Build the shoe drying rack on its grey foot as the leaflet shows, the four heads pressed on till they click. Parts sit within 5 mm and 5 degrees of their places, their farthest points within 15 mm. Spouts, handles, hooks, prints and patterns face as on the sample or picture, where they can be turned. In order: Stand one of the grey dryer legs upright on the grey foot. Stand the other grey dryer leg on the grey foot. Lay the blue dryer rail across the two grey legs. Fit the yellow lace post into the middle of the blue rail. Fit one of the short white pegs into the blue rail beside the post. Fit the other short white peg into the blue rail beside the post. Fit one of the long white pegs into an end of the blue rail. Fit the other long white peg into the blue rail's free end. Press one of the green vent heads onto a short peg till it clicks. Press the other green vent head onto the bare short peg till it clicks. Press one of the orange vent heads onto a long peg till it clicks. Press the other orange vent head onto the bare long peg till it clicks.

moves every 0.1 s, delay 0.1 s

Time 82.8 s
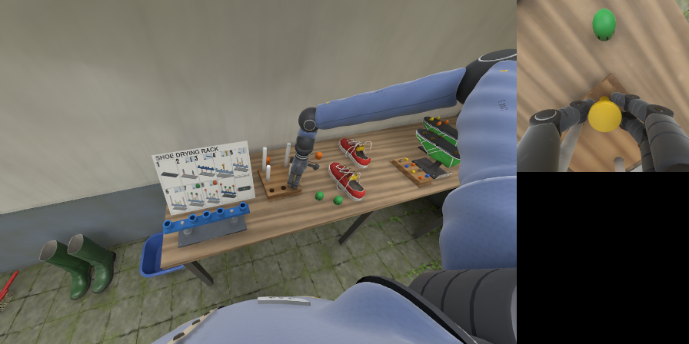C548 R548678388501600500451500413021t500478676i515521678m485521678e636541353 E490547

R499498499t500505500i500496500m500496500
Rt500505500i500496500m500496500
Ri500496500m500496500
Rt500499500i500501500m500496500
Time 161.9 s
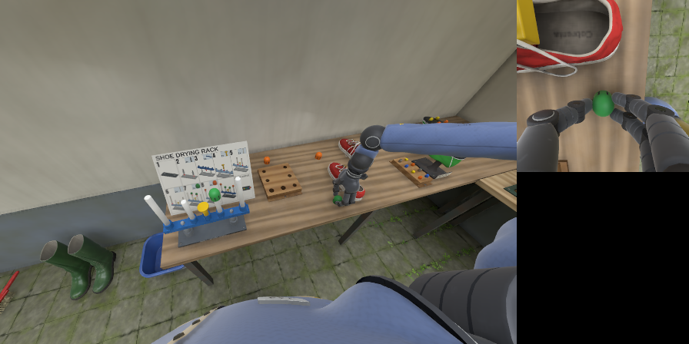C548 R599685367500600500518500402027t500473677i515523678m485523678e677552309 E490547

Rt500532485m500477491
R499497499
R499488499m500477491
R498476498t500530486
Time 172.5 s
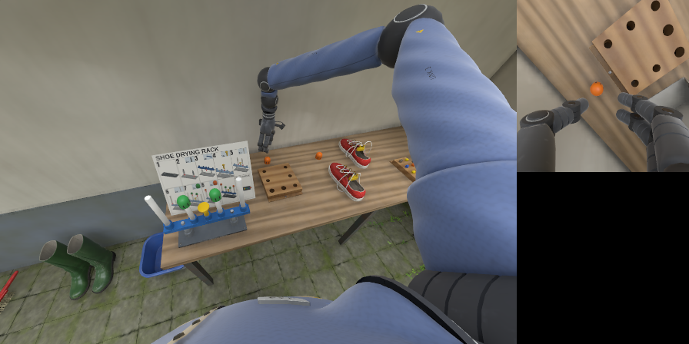C548 R513662438500600499457499410048t500464677i515535678m485535678e587528373 E490547

R500532507501501500500
R498523502
R499511500
hold
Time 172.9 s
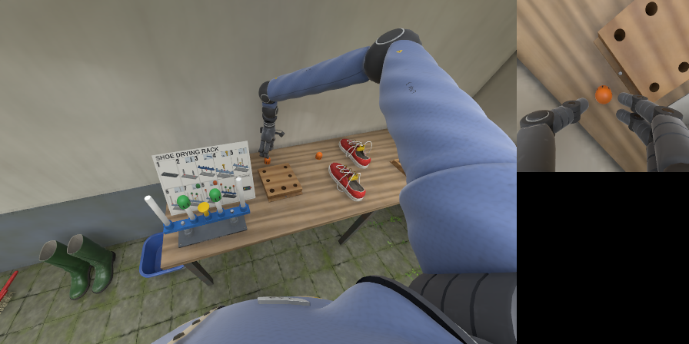C548 R514673440500600499457499410048t500464677i515535678m485535678e585535375 E490547

hold
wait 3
R499498499
hold
hold
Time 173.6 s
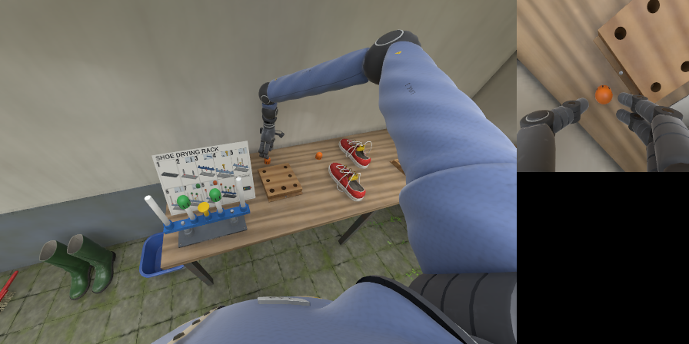C548 R513673440500600500457500410048t500464677i515535678m485535678e585535375 E490547

R499506498
R500515499
R500521499
R500520499t500505500i500495500m500496501
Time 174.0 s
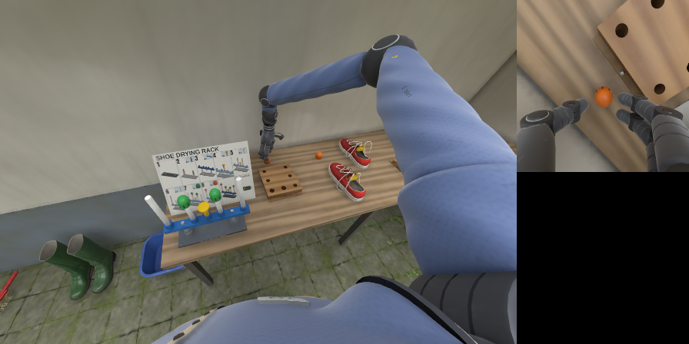C548 R513678441500600499457499410048t500464677i515535678m485535678e584539376 E490547

R499517498
R500511499t500505500i500495500m500495500
R500504499t500505500i500495500m500494500
Rt500505500i500495500m500494500
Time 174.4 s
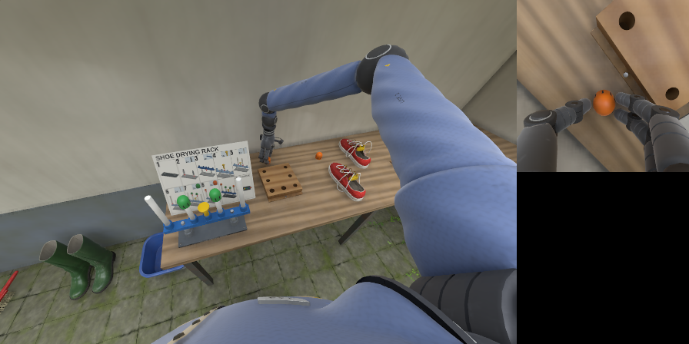C548 R514684440500600499457499410037t500470677i515529678m485530678e584543376 E490547

R499499499t500505500i500495500m500495500
Rt500505500i500495500m500494500
Rt500505500i500495500m500494500
Rt500501499i500499499m500499499
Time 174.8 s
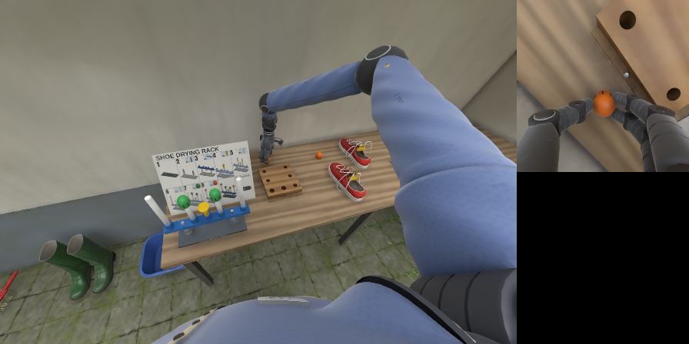C548 R514684441500600500457500410028t500474677i515525679m485524679e584543376 E490547

Rt500517493i500487495m500487495
Rt500533483i500475489m500475489
Rt500543475i500466484m500466484
Rt500541477
R499496499
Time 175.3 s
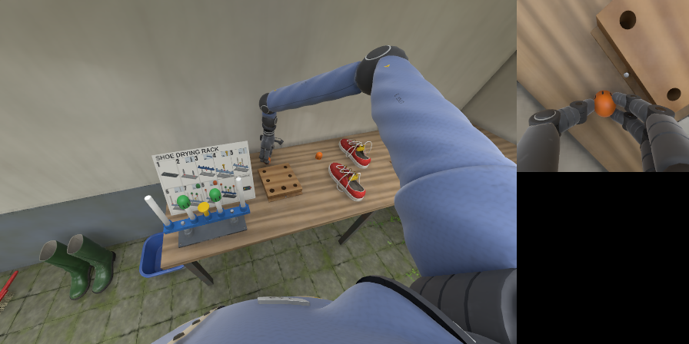C548 R514684440500600500457500410023t500478675i515524677m485523677e584543376 E490547

R499488499t500539478
R499477498
R499465496
R498456494
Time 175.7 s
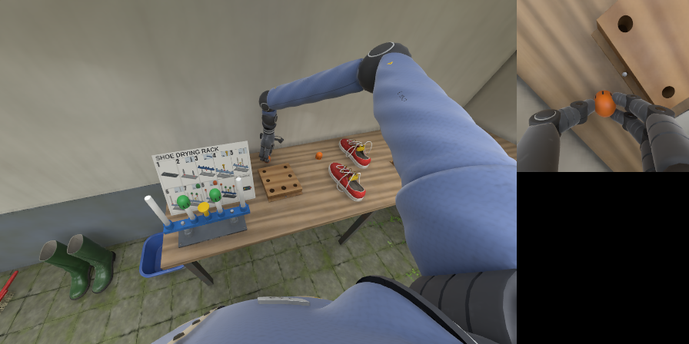C548 R513678440500600500457500410023t500478675i515524677m485523677e586538375 E490547

R495451488500501499500
R493449483500502499500
R491450477499502500500
R490453473499503500500e508474492
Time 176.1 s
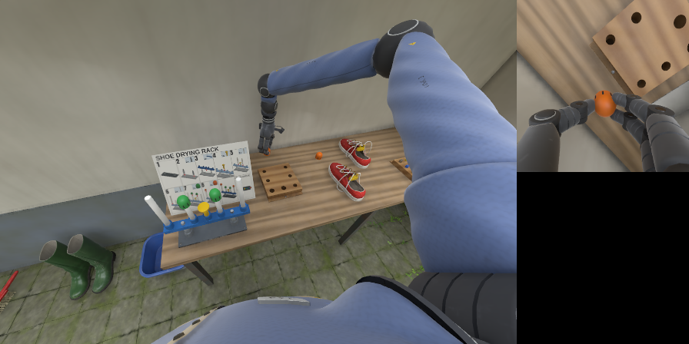C548 R512658435500600501455501411023t500478675i515524677m485523677e591526372 E490547

R489456469e506475492
R487458465499502499500e507478492
R486461462499503500500e505480493
R485463461499503500500
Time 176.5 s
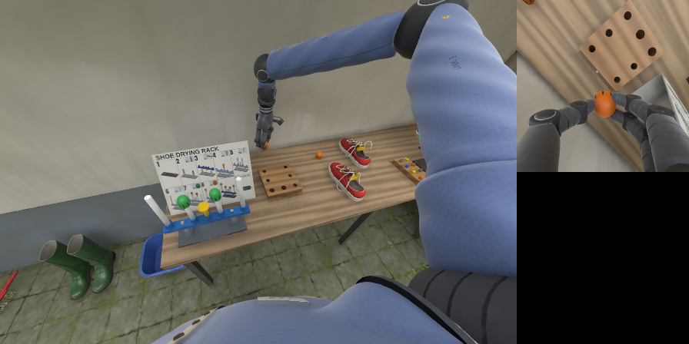C548 R507639422500600501452501412023t500478675i515524677m485523677e595515368 E490547

R485465459498503500500
R484466459498503500500e500481493
R484468458499503499500e494467489
R484469456499502499500e493467489
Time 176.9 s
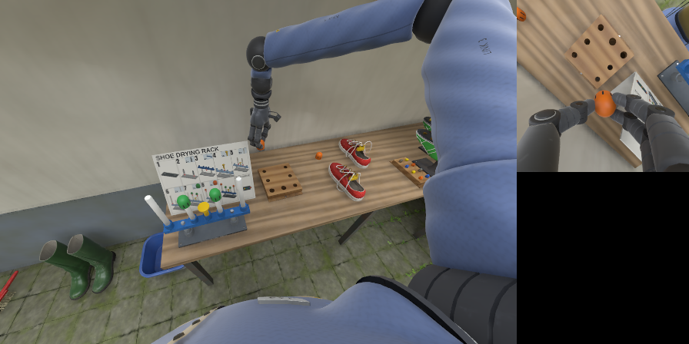C548 R501625405500600500448500415023t500478675i515524677m485523677e595504364 E490547

R483470454499503500500e496477491
R483473454498503500500e498484493
R483474454498503500500e495483493
R483474454498503500500e490471488
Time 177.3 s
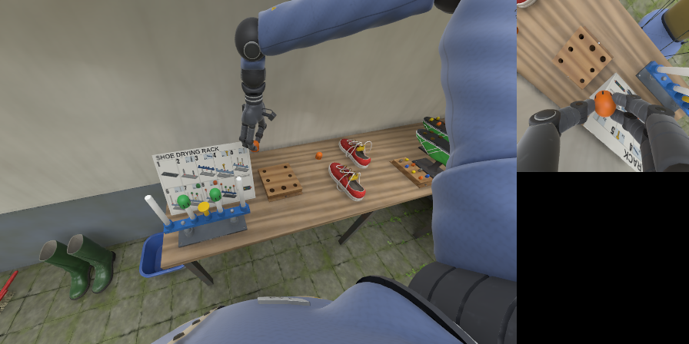C548 R495613386500600500444500417023t500478675i515524677m485523677e594493360 E490547

R482474453499503500500e489469487
R482475451499503500500e490477490
R482477451499503500500e491485493
R483479453498503500500e491488494
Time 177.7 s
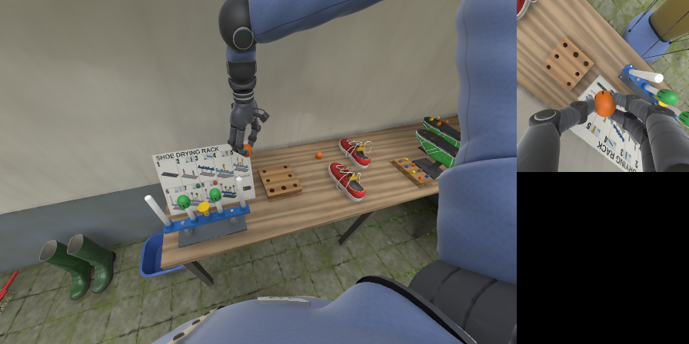C548 R488603367501600500441500420023t500478675i515524677m485523677e589482355 E490547

R484481457498503500500e490489495
R485483460498503500500
R487487468499502500500
R491491478499502500500
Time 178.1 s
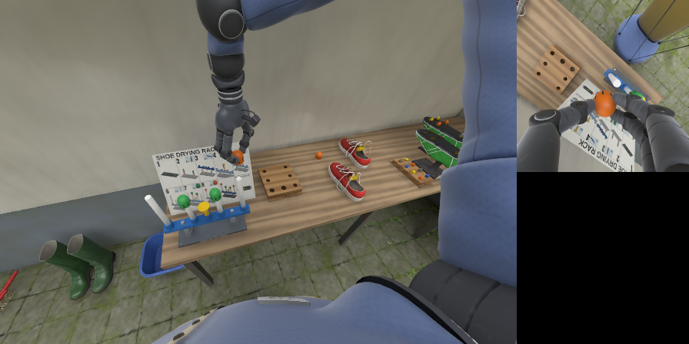C548 R482595349501600499437500422023t500478675i515524677m485523677e585476352 E490547

R495495488
hold
hold
hold
